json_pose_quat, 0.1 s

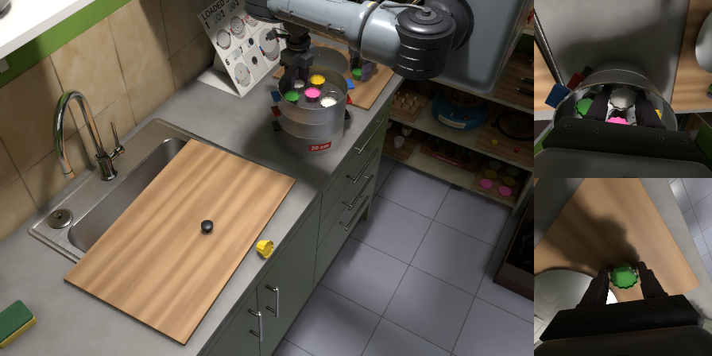R 369 -346 38, 1 0 -100, -88 47 -1, 52. L 442 -41 162, 0 0 -100, -25 -97 0, 44. Base. Camera -164 1062 1138, 36 -56 -74, -85 -53 -1
{"right": {"position": [0.369, -0.346, 0.038], "rotation": [0.003, -0.513, 0.858, -0.004], "gripper": 0.052}, "left": {"position": [0.442, -0.041, 0.162], "rotation": [0.000, 0.992, -0.125, 0.000], "gripper": 0.044}, "base": [0.000, 0.000, 0.000]}

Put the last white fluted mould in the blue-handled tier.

{"right": {"position": [0.368, -0.346, 0.038], "gripper": 0.006}, "left": {"position": [0.442, -0.041, 0.161], "rotation": [0.001, 0.992, -0.125, 0.000], "gripper": 0.059}}
